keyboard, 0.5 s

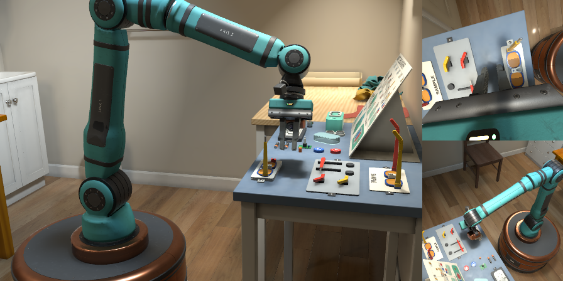R 191 349 1176, -11 93 -36, -95 0 30, 20. Camera 432, -1 27 96, 100 3 0

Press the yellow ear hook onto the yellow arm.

> d41 f7 s21 i19 q1 l6
